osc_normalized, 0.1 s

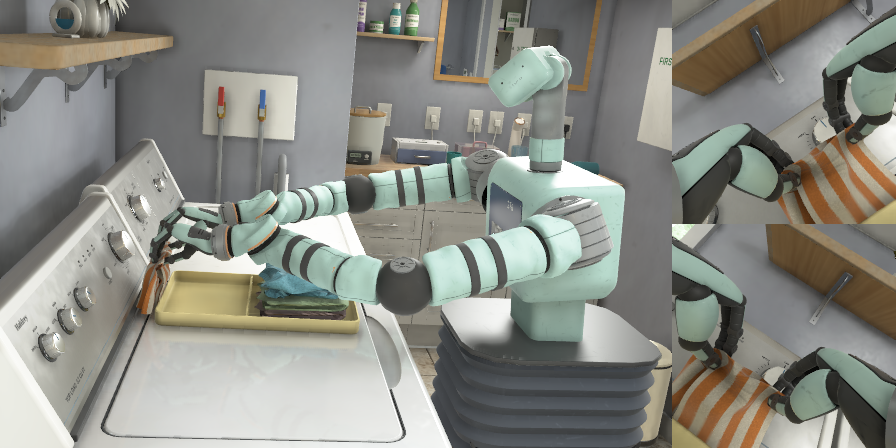R 750 -35 107, 64 27 -72, 76 -3 65, 2, tips 15 34 103, 18 49 105, 4 49 105. L 752 48 106, 64 -26 -72, -75 -4 -65, 1, tips 14 -32 103, 17 -45 105, 3 -45 105. Base. Camera 587 1322 529, -11 -96 -26, -99 10 8

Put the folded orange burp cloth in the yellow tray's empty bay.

[-0.033, 0.002, -0.007, 0.000, 0.022, 0.002, 1.00, 0.000, 0.000, 0.000, 0.000, 0.000, 0.000, 0.000, 0.000, 0.000, -0.034, -0.001, -0.004, 0.004, 0.015, -0.001, 0.99, 0.000, 0.000, 0.000, 0.000, 0.000, 0.000, 0.000, 0.000, 0.000, 0.000, 0.000, 0.000]
